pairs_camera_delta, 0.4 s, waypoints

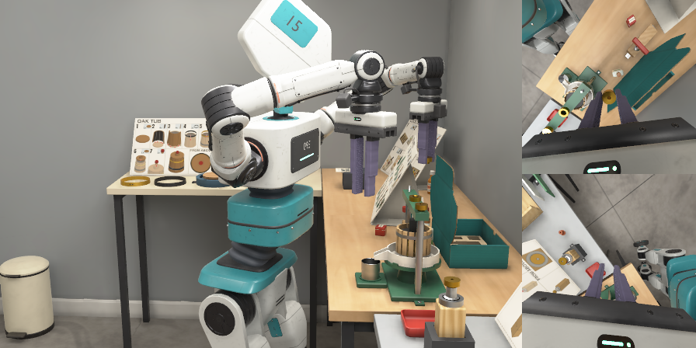R 217 32 1328, 1 98 21, -67 -15 73, 22. L 478 -45 1808, 1 98 22, 70 -16 69, 31. Base. Camera 679, -1 -98 -22

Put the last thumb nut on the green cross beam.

R: position x=+0 y=+0 z=+0 rotation rx=+0.1 ry=+0.0 rz=+0.0 | L: position x=-19 y=-4 z=-37 rotation rx=-0.2 ry=-32.8 rz=-7.7 grip=-30
